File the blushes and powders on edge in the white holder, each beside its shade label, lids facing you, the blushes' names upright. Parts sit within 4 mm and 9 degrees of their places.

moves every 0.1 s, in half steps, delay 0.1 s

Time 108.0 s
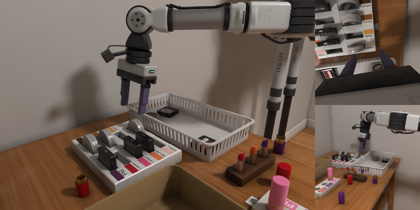C521 R484559402491600501428492568065e579504396

R558502576539494460500
R558502576537494458500
R557502575536494457500
R552504568532496461500e481524521
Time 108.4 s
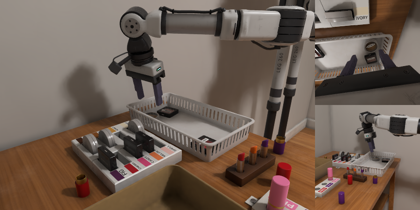C521 R496559418518594528423496564065e575510401

R543506557528496469500e488522513
R532508542520496478500
R518514524512498487500
R509512511507500493500
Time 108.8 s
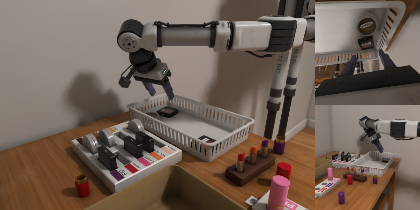C521 R504560429535583544421500561065e574514402

R503508503503500497500
hold
hold
R500506500
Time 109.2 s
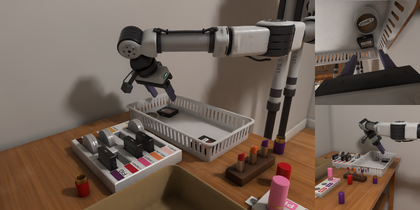C521 R505562429536581546421501561065e574515403

R500516500
R500530500
R500540500
R499546501
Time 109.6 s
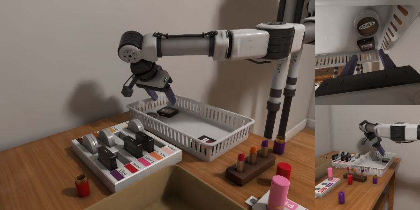C521 R505567429536581546421501561065e574518403

R499546501
R500538500
R500528500
R500518500e495500503
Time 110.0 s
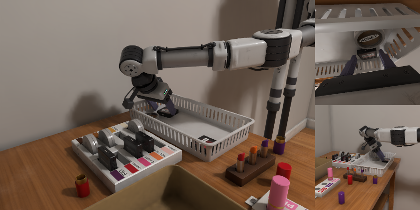C521 R505575429536581546421501561065e573522404

R500512500e499496501
Re500498500
hold
hold
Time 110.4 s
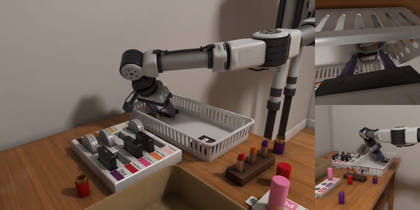C521 R505577429536581546421501561065e573522404

R500500500500500500487
hold
hold
hold
R500498500
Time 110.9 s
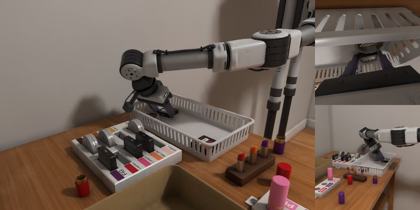C521 R505577429536581546421501561055e573522404

R501490499499502501495
R500474494497502503500
R498444482491502510500
R495416469483502519500
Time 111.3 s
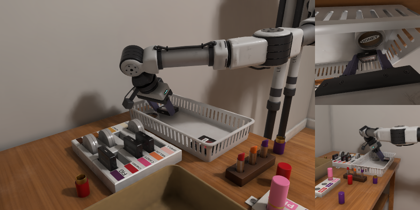C521 R504571428534584543422500562055e575519402

R493400451473502530500
R492402437467504537500e553414443
R490424427463506542500
R492452425461506543500
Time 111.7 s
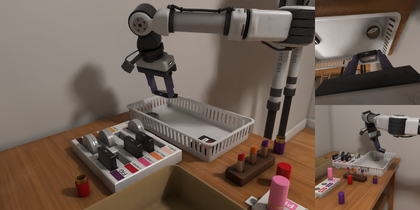C521 R503551414509598518425495566055e585503391

R490480424460506545500
R490494424459506543500e568470454
R489498426457504542500
R489500426457504542500
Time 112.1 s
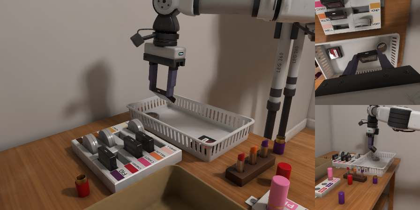C521 R501549400482598492429493570055e598497381

R490500424457506542500
R490500424457506542500e557486473
R490504424456504541500e554492476
R489510426457504539500
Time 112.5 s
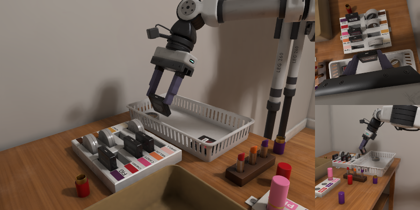C521 R499550384454581464434495575055e610494375

R491530435461502535500
R494542447466502529500
R495538466478502518500
R498526482489500509500
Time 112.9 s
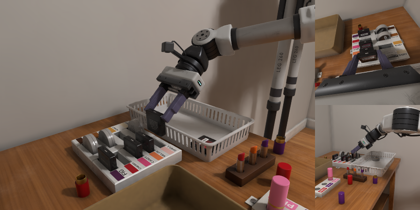C521 R497557373439561449436499577055e616501372

R498512493495500503500
hold
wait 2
R500502500
R500506500
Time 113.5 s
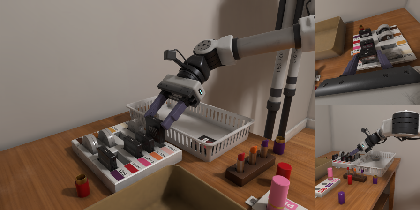C521 R497558373438558448436500577055e615503372

R500510500
R500510500
R500510500
R500510500
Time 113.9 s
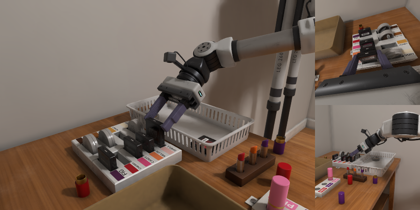C521 R497560373438558448436500577055e615504372

R500510500
R500512497
R499512499
R500510500
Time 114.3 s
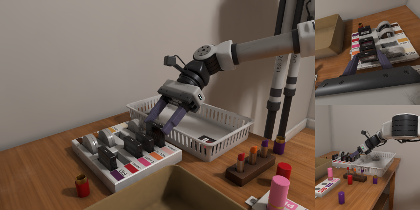C521 R497562373438559448436500577055e615506372

R500510500
R500510500
R500510500
R500510500
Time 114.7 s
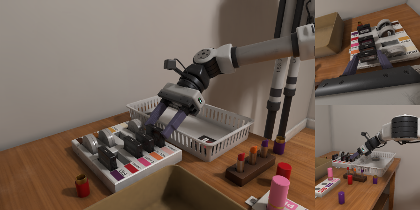C521 R497564372438558448436500577055e615507372

R500510500
R500510500
R500508500
hold
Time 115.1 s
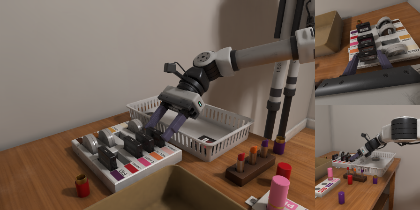C521 R497566372438558448436500577055e615508372

hold
R500502500500500500510
R500502500500500500508
hold
hold
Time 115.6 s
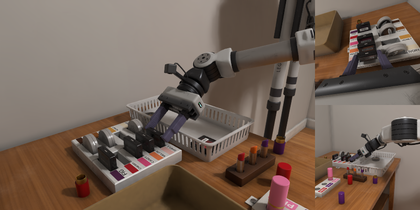C521 R497567373438558448436500577062e615508372

hold
hold
R499494499
R499484499
R500468500501498499500
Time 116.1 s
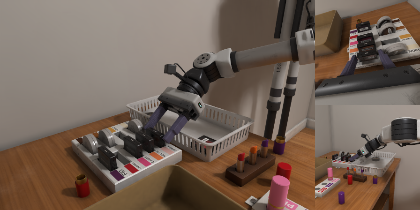C521 R497566372438558448436500577063e615508372

R504448501504496498500
R510448504510488498500
R520464505520476496500e492470506
R527484508528462493500e481480510
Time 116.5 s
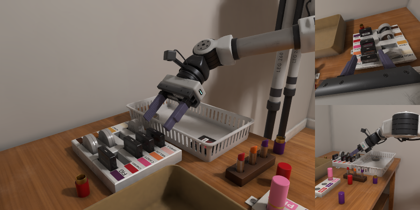C521 R499557373442562447431497572063e615502372

R535492509533448490500
R540498512533440490500
R542502513531434490500
R543502512523430489500
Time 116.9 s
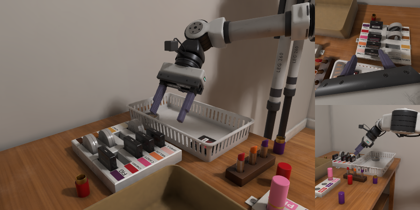C521 R506555375466577446409489540063e608502375

R543500512519428488500
R543500512512428487500e452498527
R542500513505428488500e451484531
R542502513498428487500e451462537
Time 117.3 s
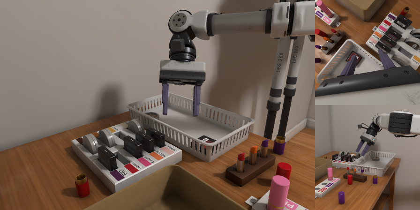C521 R515556378501585447401494489063e599501380

R542502510492428488500e449452543
R537508509488436487500e453456544
R532522510487446488500e458472541
R523528507488462492500e466484532
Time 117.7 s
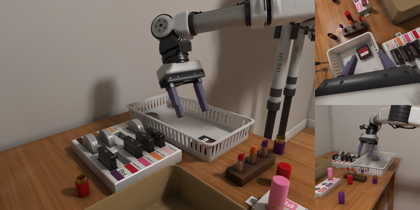C521 R523557380533581451417500444063e589493389

R513526504493478496500e480494520
R504516501e492496509
R503508500500498500500e497498503
hold
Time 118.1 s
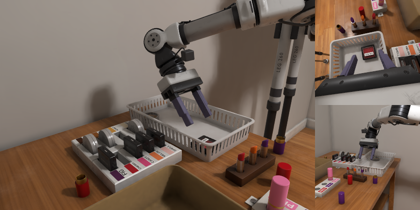C521 R525561381542577452426499433063e586492391

hold
hold
R499506501
R499516501
R500530500
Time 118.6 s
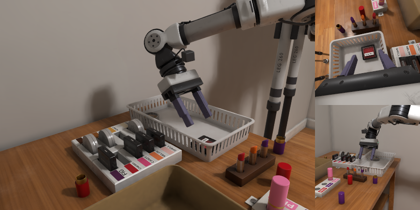C521 R526562381542578453426499433063e586493391

R500540500
R500546500
R500546500
R500538500
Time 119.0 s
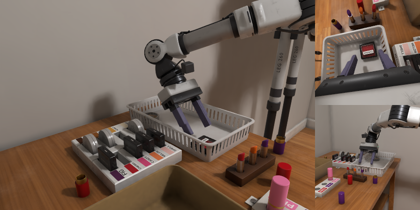C521 R525570381542577453426499433063e585498391

R500528500e495510503
R500516500
R500510500
hold
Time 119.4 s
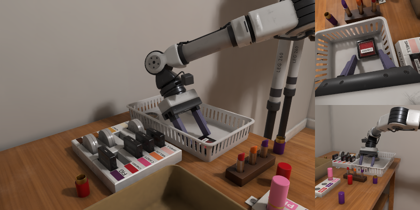C521 R525576381542577452426499433063e584500392

hold
hold
R500500500500500500489
hold
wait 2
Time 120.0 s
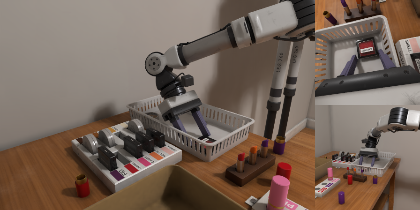C521 R525576381542577452426499433057e584500392

R500498500
R500492500
R500478500500500500495
R500452500
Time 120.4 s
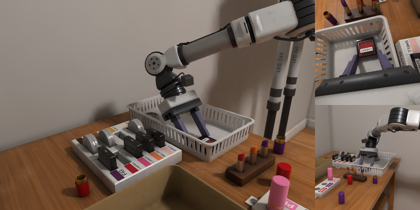C521 R525575381542577452426499433055e584499391

R499426499
R493406496498496509500e514446499
R483402492494490519500e518440500
R466408483489482536500e523444499
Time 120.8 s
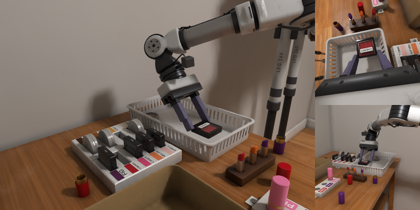C521 R524559380539579452427495432055e588489391

R450420474485472553500e527454494
R439446469485464567500e530470487
R433472467486458576500e529486483
R430492464490456580500e528500477
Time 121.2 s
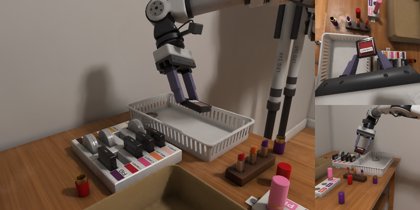C521 R514545375517585450452463421055e593483389

R428498463496456580500e528510474
R427502464503456581500e527520473
R427502464507456582500e527526473
R428502463512456583500e527532473
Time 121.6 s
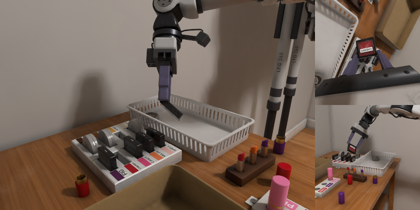C521 R499545368484584449506449414055e598486384

R429500466516460581500e524540473
R431504466520464580500e520548475
R434506468523468574500
R448518475520474558500
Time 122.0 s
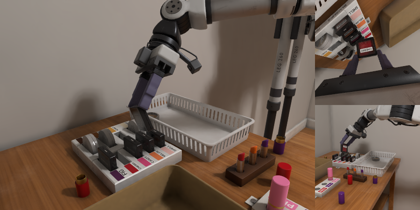C521 R485544360453572449552477418055e602495379

R464532484515482543500
R481548491508492524500
R493556496503498511500e501536496
R499544499
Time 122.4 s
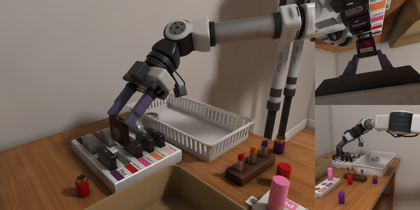C521 R478552357441563450564500423055e603505377

R499526501
hold
R500504500
hold
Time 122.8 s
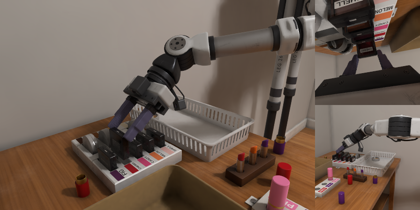C521 R478557357440563450564500423055e602507377

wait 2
R500504500
R500510500501500499500
R500512500
R501512499
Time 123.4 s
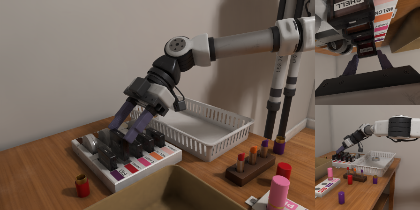C521 R478558357440563451564500423055e602508378

R501510499
R500512500
R500512500
R500512500
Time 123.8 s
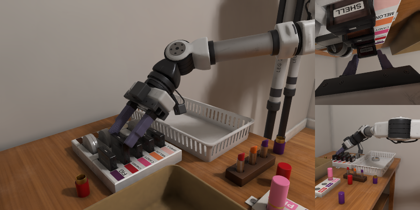C521 R478560357440563451564500423055e602509378

R500510500
R500510500
R501512501
R501512501
